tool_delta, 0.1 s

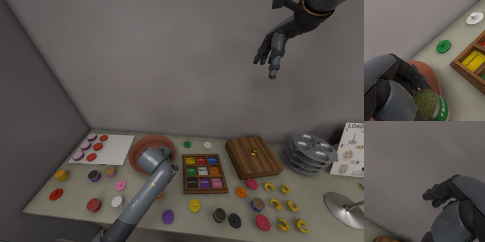R 259 146 412, 0 100 0, 14 0 99, 96, tips 17 -13 122, 29 106 123, 6 107 125, -18 107 121. L -76 602 349, 0 100 0, -14 0 -99, 41, tips 17 -19 123, 26 -76 125, 6 -77 124, -14 -43 57. Base. Camera 724, 0 67 74, 100 0 0

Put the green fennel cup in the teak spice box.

R500500500 L552489501500501501485t503474493i499512498m500513496r500500500
